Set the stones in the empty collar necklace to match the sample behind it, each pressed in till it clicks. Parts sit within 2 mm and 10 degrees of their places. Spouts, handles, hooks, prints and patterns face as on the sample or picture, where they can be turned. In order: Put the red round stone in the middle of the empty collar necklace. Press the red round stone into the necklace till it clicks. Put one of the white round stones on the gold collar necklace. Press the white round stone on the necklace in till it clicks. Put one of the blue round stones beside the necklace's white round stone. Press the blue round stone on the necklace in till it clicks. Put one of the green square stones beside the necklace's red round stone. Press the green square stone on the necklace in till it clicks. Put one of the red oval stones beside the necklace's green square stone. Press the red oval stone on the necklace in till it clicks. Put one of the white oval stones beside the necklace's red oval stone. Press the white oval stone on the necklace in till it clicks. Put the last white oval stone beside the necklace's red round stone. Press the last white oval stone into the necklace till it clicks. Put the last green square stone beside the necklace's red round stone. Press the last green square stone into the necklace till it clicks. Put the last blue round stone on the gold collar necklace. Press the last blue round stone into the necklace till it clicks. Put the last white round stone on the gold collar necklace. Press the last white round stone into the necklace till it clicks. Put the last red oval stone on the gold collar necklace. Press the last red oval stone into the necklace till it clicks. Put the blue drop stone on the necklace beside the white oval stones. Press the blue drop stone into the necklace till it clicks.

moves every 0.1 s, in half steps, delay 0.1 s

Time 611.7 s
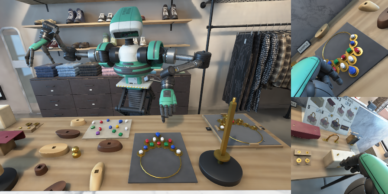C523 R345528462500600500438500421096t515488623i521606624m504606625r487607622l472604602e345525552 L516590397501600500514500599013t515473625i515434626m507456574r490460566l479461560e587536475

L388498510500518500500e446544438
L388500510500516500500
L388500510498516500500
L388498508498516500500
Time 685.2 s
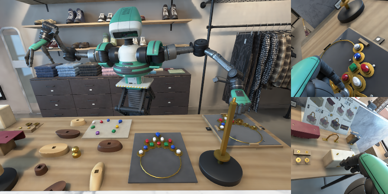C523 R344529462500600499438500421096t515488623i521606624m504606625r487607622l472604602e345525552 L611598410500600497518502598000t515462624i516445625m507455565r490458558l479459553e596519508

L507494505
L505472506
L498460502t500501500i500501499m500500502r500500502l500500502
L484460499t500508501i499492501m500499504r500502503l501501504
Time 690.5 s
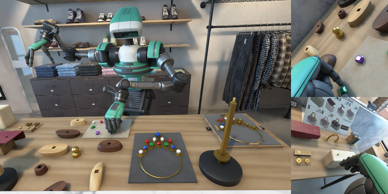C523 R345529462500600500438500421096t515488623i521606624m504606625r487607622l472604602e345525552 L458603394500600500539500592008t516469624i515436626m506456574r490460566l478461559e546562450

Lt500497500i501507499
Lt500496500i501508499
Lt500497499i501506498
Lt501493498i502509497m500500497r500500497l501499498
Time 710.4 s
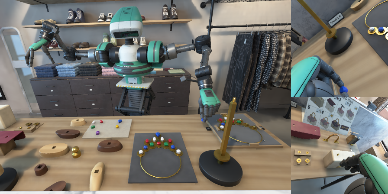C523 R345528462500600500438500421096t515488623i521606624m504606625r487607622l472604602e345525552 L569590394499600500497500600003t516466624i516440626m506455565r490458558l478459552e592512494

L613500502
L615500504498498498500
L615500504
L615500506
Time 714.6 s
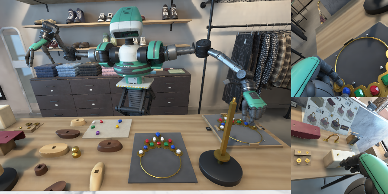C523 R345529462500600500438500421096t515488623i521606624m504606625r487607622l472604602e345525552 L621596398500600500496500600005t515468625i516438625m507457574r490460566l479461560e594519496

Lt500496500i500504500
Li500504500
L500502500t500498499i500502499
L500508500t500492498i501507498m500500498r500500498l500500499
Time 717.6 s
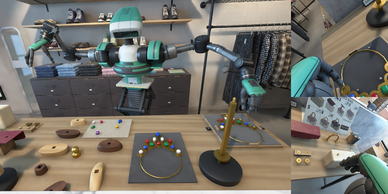C523 R345529462500600500438500421096t515488623i521606624m504606625r487607622l472604602e345525552 L616581399500600499494501600010t515472624i516435625m507458572r490461564l478460558e594512501

L480500502r500499501l500501501
L490500501m499499502
hold
hold
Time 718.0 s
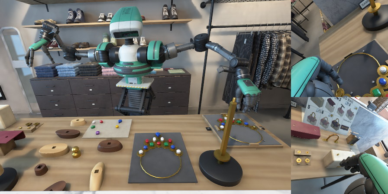C523 R345529462500600500438500421096t515488623i521606624m504606625r487607622l472604602e345525552 L611581399500600499494501600012t515472624i515434625m507457573r490460566l479461560e593510502

hold
L498500500
L490504495502500502500
L473512488503502506500
L454520478503506510500e502526482
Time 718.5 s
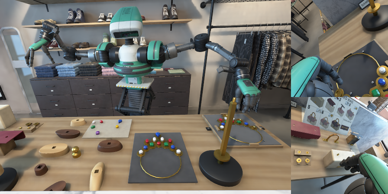C523 R345528462500600500438500421096t515488623i521606624m504606625r487607622l472604602e345525552 L611582399500600500494500600012t515473624i516434625m506456575r490460566l478461560e593510502

L431524470503508512500e504536476
L408530462503510514500e503544466
L386528456505512516500e498544460
L365530452506516520500e493550446
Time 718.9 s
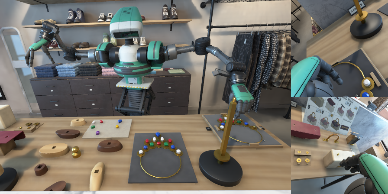C523 R346528462500600500438500421096t515488623i521606624m504606625r487607622l472604602e345525552 L597586393492600502499498600012t515473624i516434625m506456575r490460566l478461560e594517497

L345526449508516519500e488556435
L325520451510518519500
L308514459512518519500
L293512470514516519500e458554415
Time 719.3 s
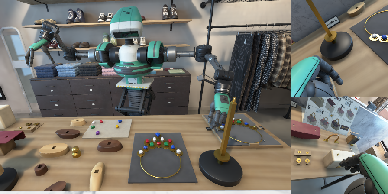C523 R346528462500600500438500421096t515488623i521606624m504606625r487607622l472604602e345525552 L566592383479597510511493599012t515473624i516434625m506456575r490460566l478461560e591528485

L282508483515514515500e448544412
L273502498519514510500e436532409
L273500516520512504500e421526405
L276494532520510498500e412514409
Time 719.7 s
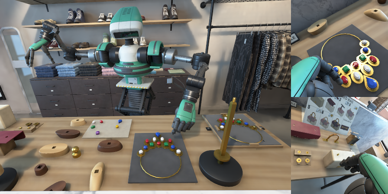C523 R346529462500600500438500421096t515488623i521606624m504606625r487607622l472604602e345525552 L522594380471593523523483596012t515473624i516434625m506456575r490460566l478461560e581537467

L285490547515508491500e404504416
L298486558511504487500e397490423
L317482564504502482500e392480431
L337478567496500480500e393466443
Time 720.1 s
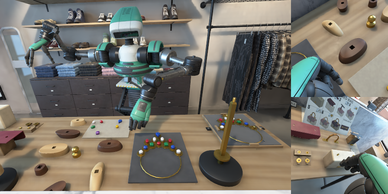C523 R345529462500600500438500421096t515488623i521606624m504606625r487607622l472604602e345525552 L478592389476590536527471592012t515473624i516434625m506456575r490460566l478461560e562538449

L357478567490498479500e396460455
L377476565484494479500e399454467
L395478561478494482500e402454477
L410476554475494484500e408454486
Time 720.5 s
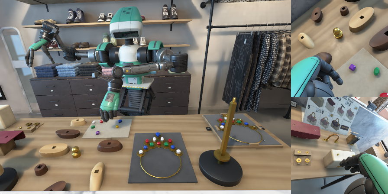C523 R345529462500600500438500421096t515488623i521606624m504606625r487607622l472604602e345525552 L449588401489595530521472594012t515473624i516434625m506456575r490460566l478461560e540531439

L428480547475494486500e417458493
L441482539475494490500e430458500
L453484532477494494500e440466503
L464486525480496496500e452470506
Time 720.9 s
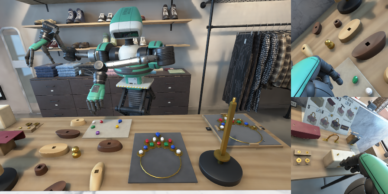C523 R345529462500600500438500421096t515488623i521606624m504606625r487607622l472604602e345525552 L433584411498599513516488598012t515473624i516434625m506456575r490460566l478461560e523522438

L474490520484498497500e462480505
L483490512490498499500e472486504
L491498507496498498500e486498501
L498496500498500500500e496498500
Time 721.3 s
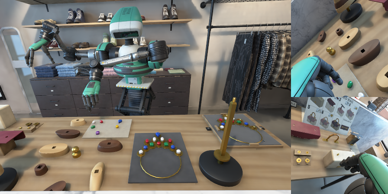C523 R345529462500600500438500421096t515488623i521606624m504606625r487607622l472604602e345525552 L427582415500600501513499599012t515473624i516434625m506456575r490460566l478461560e515517439

Le500500500
hold
hold
L500506502
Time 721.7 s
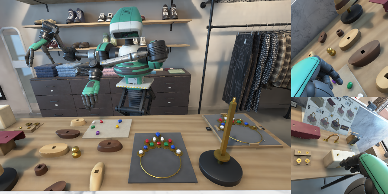C523 R345528462500600500438500421096t515488623i521606624m504606625r487607622l472604602e345525552 L426581414500600500513500599012t515473624i516434625m506456575r490460566l478461560e514517439

L500514502
L500530502
L500544500
L500552500
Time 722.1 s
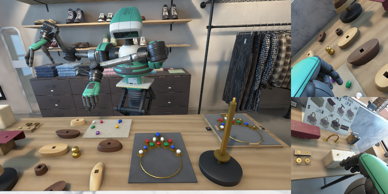C523 R345529462500600500438500421096t515488623i521606624m504606625r487607622l472604602e345525552 L426584415500600500513500599012t515473624i516434625m506456575r490460566l478461560e514518439

L500552502e492522499
L500538500e492512501
L500524500
L500510500
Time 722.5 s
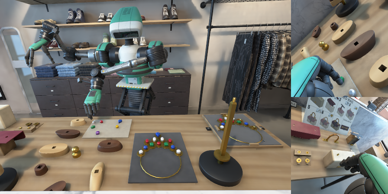C523 R345529462500600500438500421096t515488623i521606624m504606625r487607622l472604602e345525552 L426594415500600500513500599012t515473624i516434625m506456575r490460566l478461560e513523438

hold
hold
hold
L500508500
L498516500
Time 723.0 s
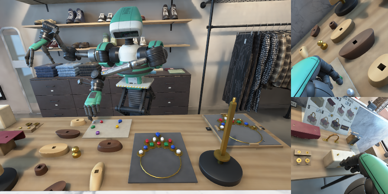C523 R345529462500600500438500421096t515488623i521606624m504606625r487607622l472604602e345525552 L426596415500600500513500599012t515473624i516434625m506456575r490460566l478461560e512523438

L498524500
L498524500
L500522500
L500518500
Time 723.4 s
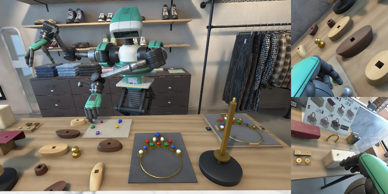C523 R345529462500600500438500421096t515488623i521606624m504606625r487607622l472604602e345525552 L426600415500600500513500599012t515473624i516434625m506456575r490460566l478461560e511526438

L500512500
L500506500
L500504500
Li499500500
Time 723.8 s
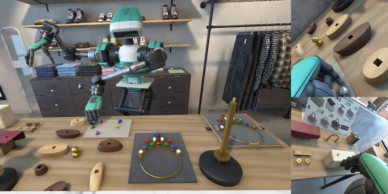C523 R346528462500600500438500421096t515488623i521606624m504606625r487607622l472604602e345525552 L426603415500600500513500599012t515473624i516434625m506456575r490460566l478461560e511527438

Lt500495500i500504500
hold
Li500505500
Lt500495500i500506500
Lt500496500i501506500
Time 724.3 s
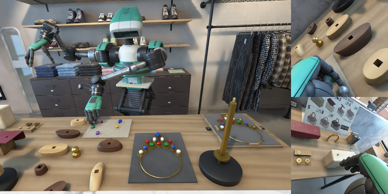C523 R345529462500600500438500421096t515488623i521606624m504606625r487607622l472604602e345525552 L426602414500600500513500599007t515468624i515436626m506456575r490460566l478461560e511527438

Lt500496500i501507500
Lt500500499i501506499
Lt500496498i501508497m500500499l501500499
Lt501493497i502511496m500500497r500500497l501500497
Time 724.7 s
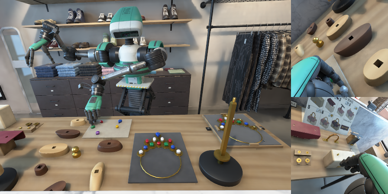C523 R345529462500600500438500421096t515488623i521606624m504606625r487607622l472604602e345525552 L426602414500600499513501599004t515466624i515438627m506456575r490460566l478461560e511527438

Lt501492498i501509497
Lt501492498i501508498m500500497r500500497
Lm500500497r500500497l501500497
Lm500500497
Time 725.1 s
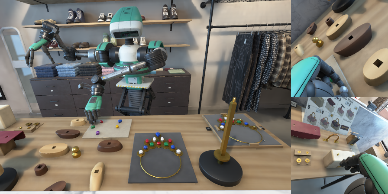C523 R345529462500600500438500421096t515488623i521606624m504606625r487607622l472604602e345525552 L426602414500600500513501599003t515466624i515439626m506456572r490460563l479461557e511527438

Lm500500497r500500497
Lm500500497r500499498l500499498
L502500502
L502490502m500500497r500499498
L502472502
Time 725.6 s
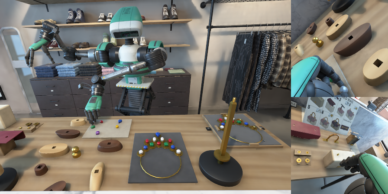C523 R345529462500600500438500421096t515488623i521606624m504606625r487607622l472604602e345525552 L426602415500600500513500599003t515466624i515439626m506456568r491460559l479460554e511527438

L504450500m500500497r499499499l500499499e508470499
L514444499
L534452493
L557466487500498500500r500499499
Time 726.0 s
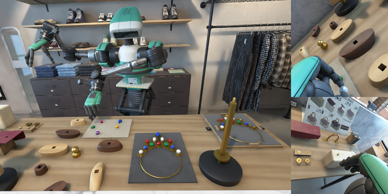C523 R345529462500600500438500421096t515488623i521606624m504606625r487607622l472604602e345525552 L427595415500600500513500599003t515466624i515440626m506455565r490459558l479459553e513522438

L581482483
L599494481500496500500e591488504
L609498478e599488511
L613500478e604494519
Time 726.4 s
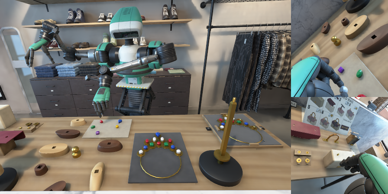C523 R345529462500600500438500421096t515488623i521606624m504606625r487607622l472604602e345525552 L442590411500600500512501599003t515466624i515440626m506456564r490458557l479459552e528520438

L613500480502498500500e607500527
L615502480502496500500e607506535
L615500480e602502543
L615500480500496498500
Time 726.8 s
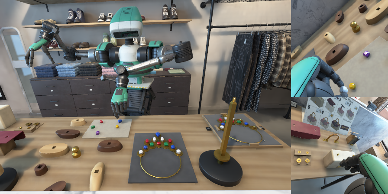C523 R345529462500600500438500421096t515488623i521606624m504606625r487607622l472604602e345525552 L465590407499600500510500600003t515466624i515440626m506456564r490458557l479459552e550519443

L613498480
L615500482500496500500
L615498482
L615500484500496500500
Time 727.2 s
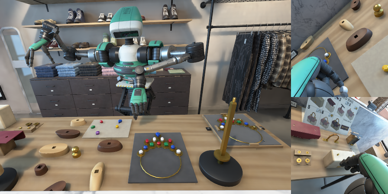C523 R345529462500600500438500421096t515488623i521606624m504606625r487607622l472604602e345525553 L488590403500600500508500600003t515466624i515440626m506456564r490458557l479459552e570522455

L615500484
L615500484
L615498484500498500500
L615500486500496500500
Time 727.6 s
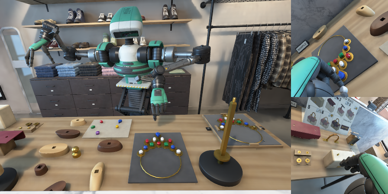C523 R345529462500600500438500421096t515488623i521606624m504606625r487607622l472604602e345525553 L512590400500600500506500600003t515466624i515440626m506456564r490458557l479459552e584527471

L615500486500496500500
L615500486500496500500e526524568
L615498486e520524565
L615500488500496500500e515526557
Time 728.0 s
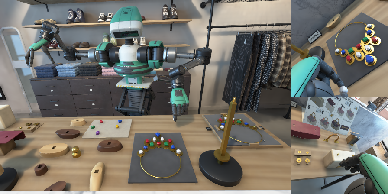C523 R345529462500600500438500421096t515488623i521606624m504606625r487607622l472604602e345525552 L536590397500600500503500600003t515466624i515440626m506456564r490458557l479459552e592531486

L615498488
L618502490
L618498490500498498500
L618498490500496498500
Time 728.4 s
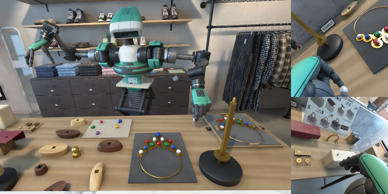C523 R345529462500600500438500421096t515488623i521606624m504606625r487607622l472604602e345525552 L560590395500600500501500600003t515466624i515440626m506456564r490458557l479459552e595535497

L618500490e502510520
L620500491498496500500e501510512
L620500491t502493499e500506502
L620500493500496500500e499500494
